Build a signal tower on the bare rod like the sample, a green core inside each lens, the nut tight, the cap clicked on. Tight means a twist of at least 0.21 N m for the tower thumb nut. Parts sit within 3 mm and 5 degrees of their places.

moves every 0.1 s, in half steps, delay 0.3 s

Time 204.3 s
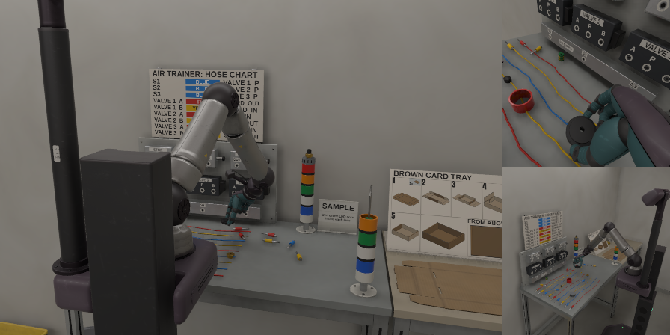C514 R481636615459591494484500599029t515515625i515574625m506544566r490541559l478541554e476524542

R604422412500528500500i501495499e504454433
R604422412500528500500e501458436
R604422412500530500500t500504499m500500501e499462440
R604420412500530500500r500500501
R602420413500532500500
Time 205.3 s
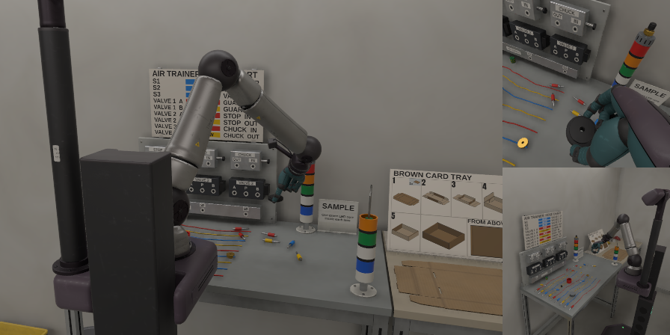C514 R524603581459591511525500597029t515514624i515574625m506544569r490541561l479540555e477506517

R598412416500530500500
R599412415500528500500
R599416415500528500500
R602420413500526500500
R604428412500524500500e534512493
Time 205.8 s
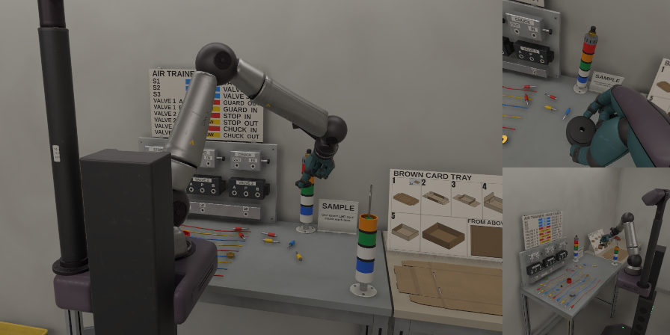C514 R542587566462591518542500591029t515514624i515574625m506544569r490541561l479540555e477504509

R607438409500522500500
R611452407500520500500
R609478408500514500500
R601502414500510500500
R576526434
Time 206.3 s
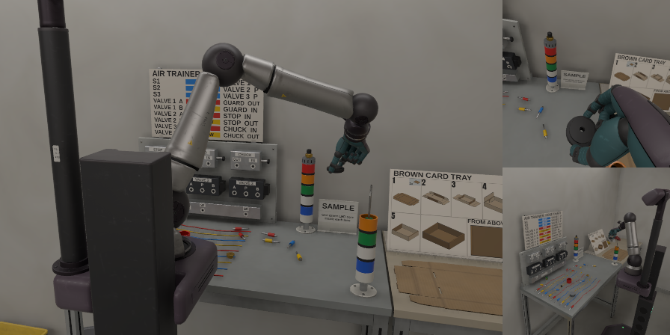C514 R563573550465591524557500582029t515514624i515574625m506544569r490541561l479540555e484506507

R549540455
R524534478
hold
hold
hold
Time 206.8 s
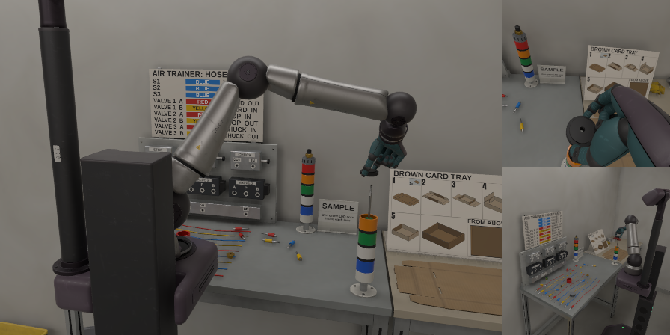C514 R580575536466590526562500579029t515514624i515574625m506544569r490541561l479540555e497513505

hold
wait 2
R494498499
R493498500
hold
hold
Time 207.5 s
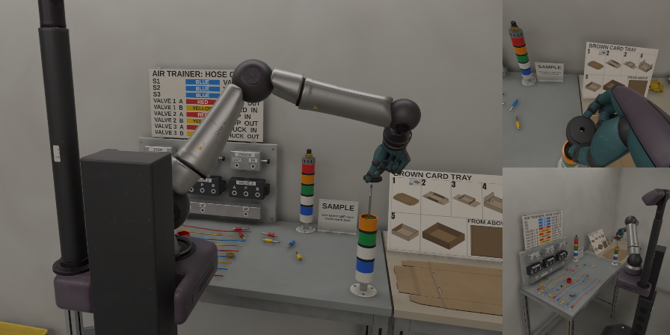C514 R581577536467591526562500579029t515514624i515574625m506544569r490541561l479540555e498513505

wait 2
R496506498
R498514497
R498520497
R498522497
R496526498
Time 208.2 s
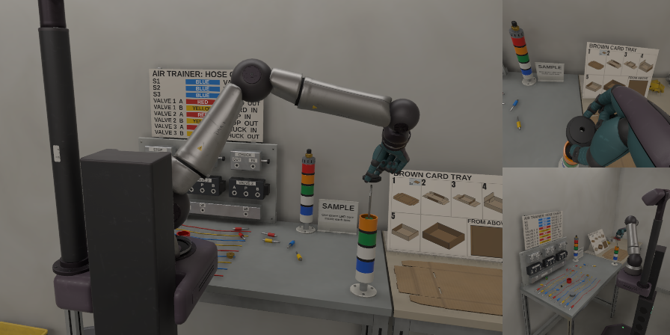C514 R580578536467591526562500579029t515514624i515574625m506544569r490541561l479540555e497513505

R496538498
R497562500e515516511
R497586500e522522514
R497598500e528526515
R498596497
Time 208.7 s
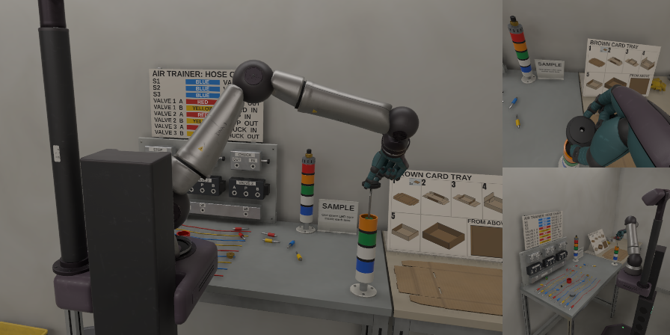C514 R580583536467591526562500579029t515515624i515574625m506544569r490541561l479540555e499514506

R498576497
R498554497
R497530500
hold
Rt501505500
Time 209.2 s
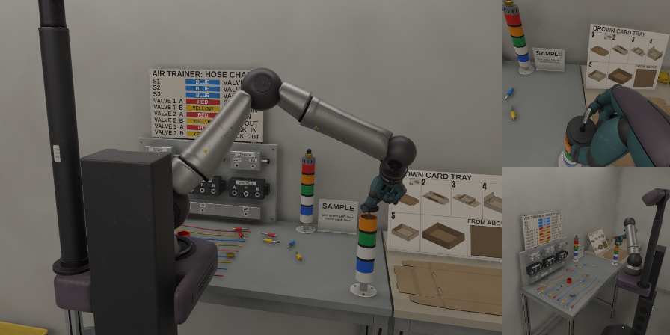C514 R580602535466590526562500579029t515515624i515574625m506544569r490541561l479540555e504519508

hold
hold
R497498500500496500500t500502500i500498500
R497498500500492500500t499500500i500499500
R497498500500490500500t500498500i500502500
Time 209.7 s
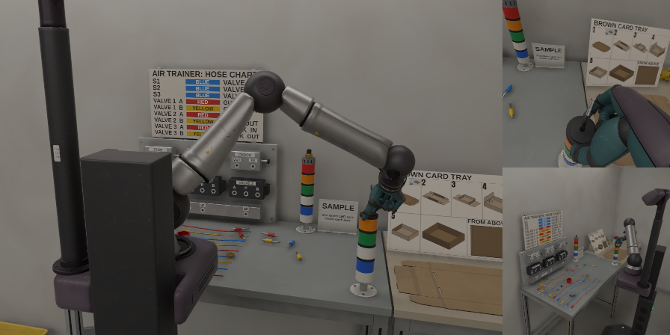C514 R580604536467591526562500579029t515515624i515574625m506544569r490541561l479540555e504520508

R498494497500492500500t500496500i500504500
R504476492t500493500i500510500m500500501r500500501l500500501
R511452487t500496500i500508500m500500503r500500502l500500502
R514418485t500499500m500500504r500499503l500499503
R510394486t500502500i500501500m500500504r500499503
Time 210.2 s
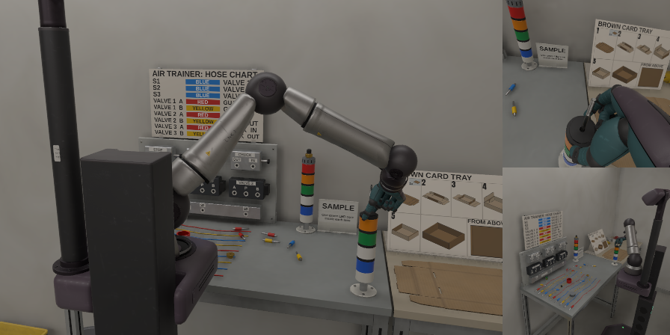C514 R580603535465591524558500582036t515511624i515578626m506544569r490541561l479540555e506521508

R490388500r500500502l500500502
R467398519r500500502
R434426545e429452514
R408452567l501500501
R390482580
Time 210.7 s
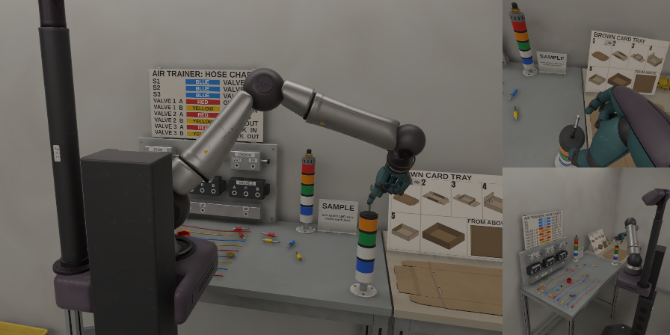C514 R581585534465591524558500582038t515510624i515583626m506544574r490540565l478539559e501516505

R385502586
R381518589500502500500
R381526589
R383532590500504500500
R383534590500504500500
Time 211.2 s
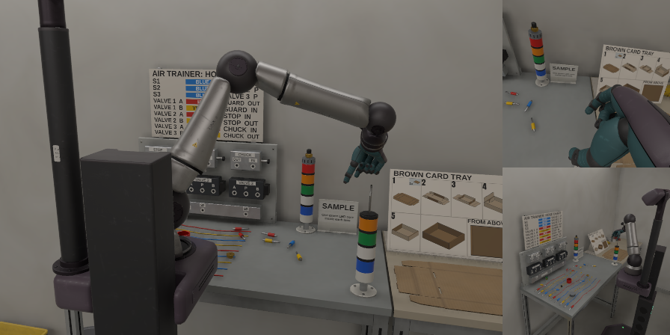C514 R564580548465591525558500582038t515510624i515583626m506544574r490540566l479539560e483506508

R387538592500506503500
R388540591496506505500
R391544595493508507500
R392544593489508508500
R393548595484510509500e459502529
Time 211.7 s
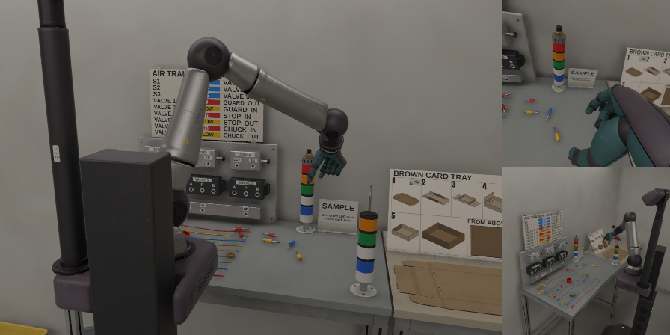C514 R539588568465590525561501579038t515510624i515583626m506544574r490540566l479539560e469500507

R394548597481512508500
R397550597479514508500
R398552599479514508500
R400554598476516505500
R400554598477518502500
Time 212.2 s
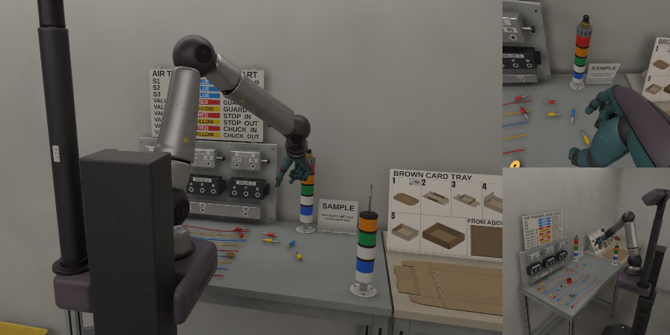C514 R520596585462590519565512575038t515510624i515583626m506544574r490540566l479539560e461501512

R398554599477520499500
R397554597479522495500e411548590
R396554596483524493500e396556588
R396554596487524489500e385566584
R395554594492526486500
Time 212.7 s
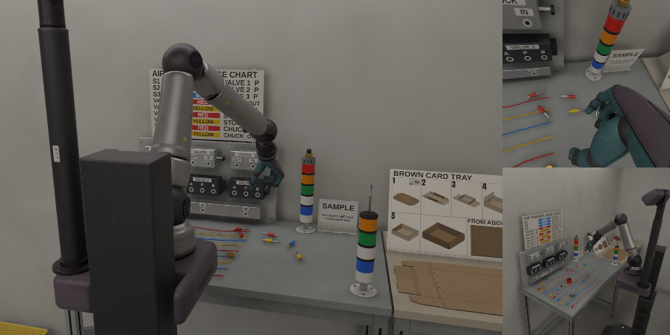C514 R498608607461592508574525563038t515510624i515583626m506544574r490540566l479539560e450507527

R394554592498528484500
R393554591503528483500
R393554588509530481500
R393554588514532482500
R393554588518532485500
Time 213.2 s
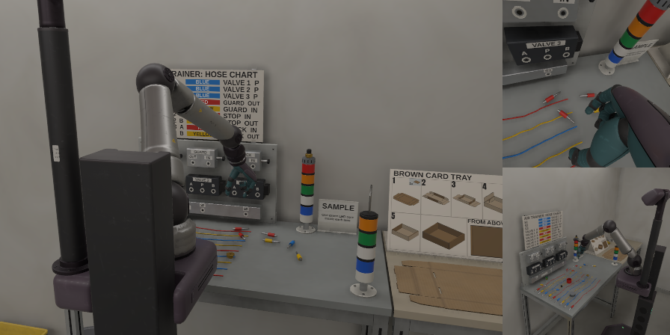C514 R480618624470595508584523549038t515510624i515583626m506544574r490540566l479539560e426521542

R392552586522532487500
R392552586525532487500
R392552586529532489500
R392554586529532492500
R392554586528528495500
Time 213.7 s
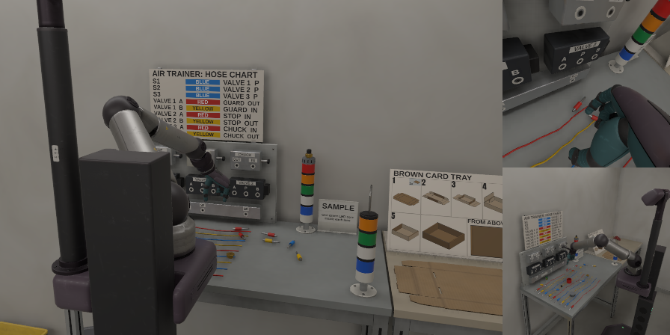C514 R459629642483596523595509531038t515510624i515583626m506544574r490540566l479539560e402546548

R392554583528526498500
R396554581524518500500
R402550577520512501500
R419542565514506502500
R435532551510502503500
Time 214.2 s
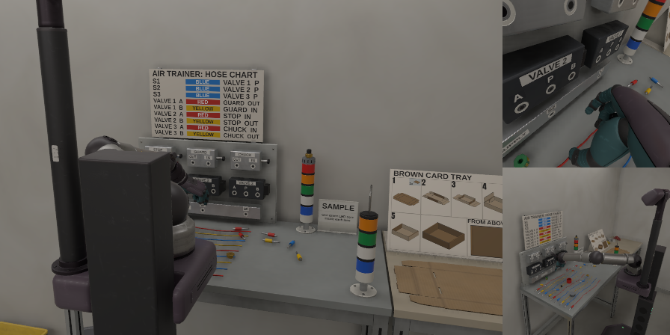C514 R438640661495591542599500512038t515510624i515583626m506544574r490540566l479539560e393574550

R460520531
hold
hold
hold
hold
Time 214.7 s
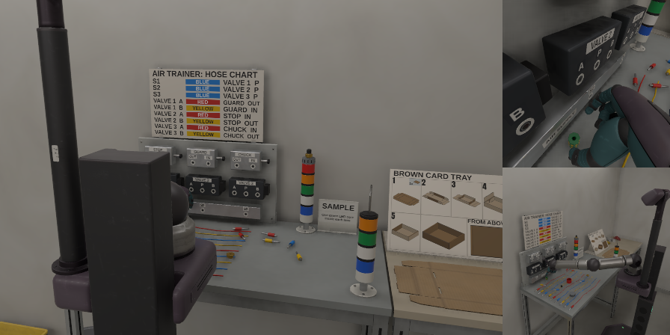C514 R424647673496587549600500508038t515510624i515583626m506544574r490540566l479539560e399585555

hold
R502498499502500499500
Rt500505500i500495500
R503506500
R506516501
R508526504t500504500i500495500
R506532505i500495500
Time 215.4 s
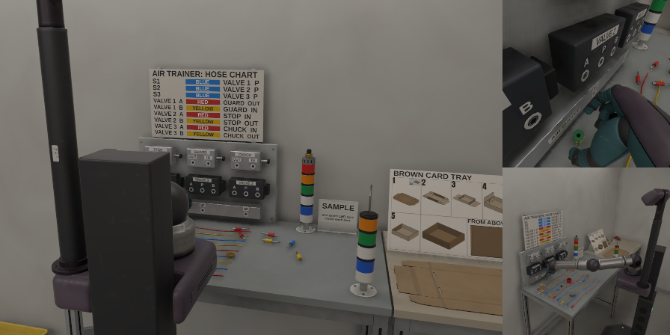C514 R424647673496586550600500508035t515512624i515581626m506544574r490540566l479539560e400586556

R505534504t500503500i500494500
R504534502t500504500i500494500
R503532498t500504500i500494500
R503526498t500504500i500494500
R502520496t500504500i500494500
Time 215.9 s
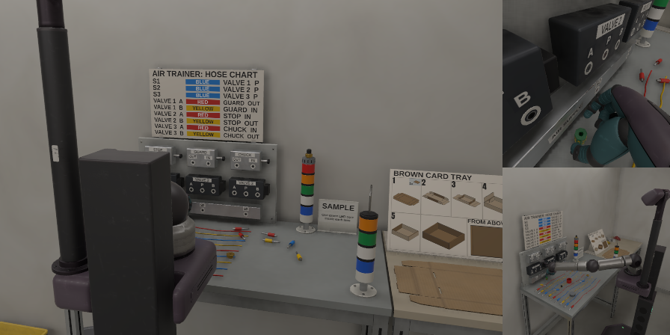C514 R424654674496586550600500508025t515518624i515573626m506544574r490540566l479539560e403590557

R503516498t500504500i500494500
Rt500504500i500494500
Rt500505500i501493500
R500498497t500505500i501493500
Rt500505500i501493500
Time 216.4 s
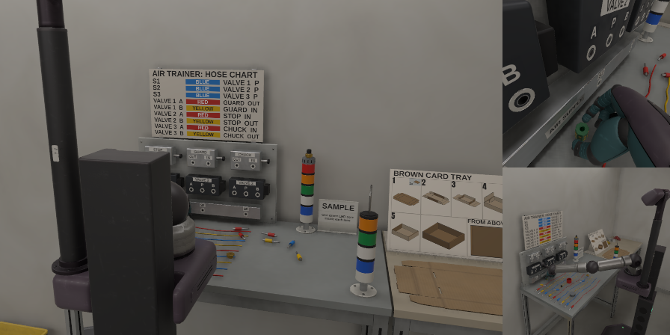C514 R425658675496586550600500508016t515523624i515565626m506544574r490540566l479539560e405593558

Rt500501500i500497499
Rt500505499i501494498r500500499l500500499
Rt501510497i502490496m500500497r500500497l500500498
Rt501513497i502489496l500500497
Rt501512497m500500497r500500497
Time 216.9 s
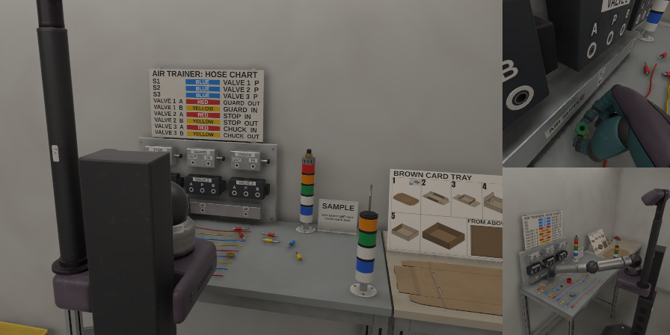C514 R425659675496586550600500508010t515526625i516559626m506544574r490540566l479539560e405593558

Rt501513497i502488496m500500497r500500497l501501497
Rm500500497r500500497
Rm500500497r500500497l501501498
Ri501488496m500500497r500500497l500500498
R507496495
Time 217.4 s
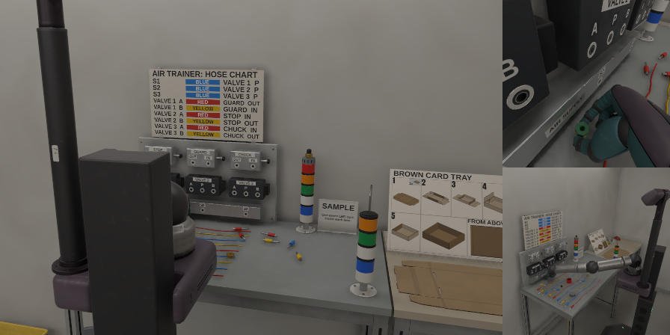C514 R425659675496586550600500508008t515528624i517558626m506544569r490540561l479540555e405593558

Rm500500497r500501497l500500498
hold
Rm500500497l500501498
R502498496
Rm500501498r499501499
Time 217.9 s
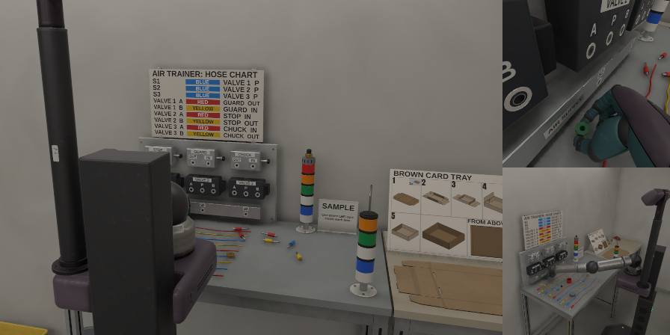C514 R425658674496586550600500508008t515528624i516558626m507544564r490541557l479541552e405593558

hold
R504492495t501510498i501490497l500501500
R510474490497500500500t501509498i501491497r500502499e489490495
R522452479494500499500t501507498i501493498r500501500
R542430463490500500500m500499501l501500501
R562418442487498499500t501506498i501494498m500499502r500499502
R580416426483494500500t501506499m500499503l501499502
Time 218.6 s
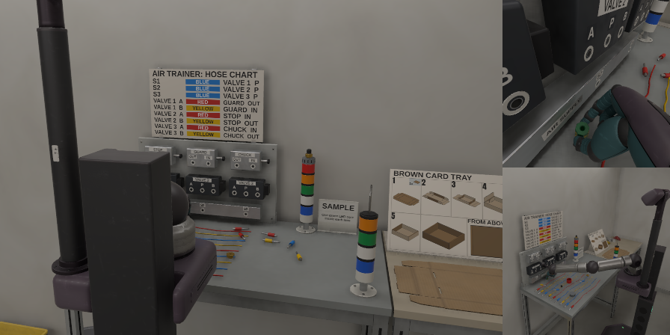C514 R426656673496587549600500508009t515528625i516558626m507545563r490543556l478542551e402591557

R592418415478488501500m500500503r500499502
R599424411475480503500t501505499i501495498m500500503r500500502l500499502
R600428410475476506500i501495499r500500502
R602434408474472508500
R602436408475470510500m500500501l500500501e557360487
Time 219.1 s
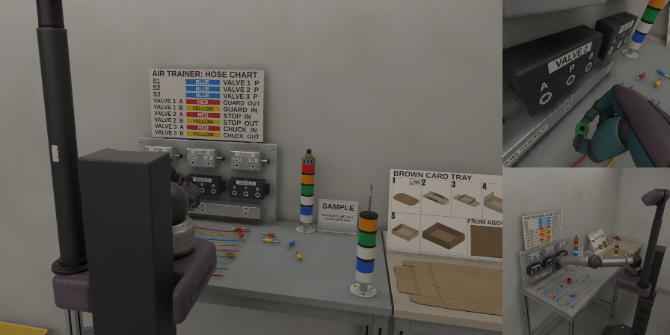C514 R443639659492593537599502515009t516527624i516558626m507544567r490542559l479541554e395570551

R603438407476470512500t500505499
R603438407480468514500r500500501
R605438406484470516500m500500501
R607438405490470517500l501499501
R605438406495470518500
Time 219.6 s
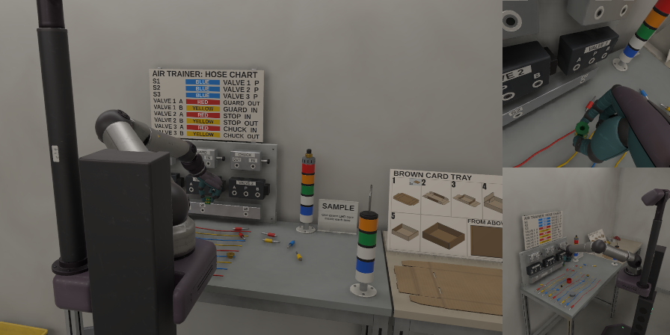C514 R463626640479596519593513534009t516527624i516559626m507544568r490542561l478541555e406542548

R605438406502472516500
R605436406508472514500
R606436403512474514500e629410426
R606436403518476512500e622422416
R606436403522478507500
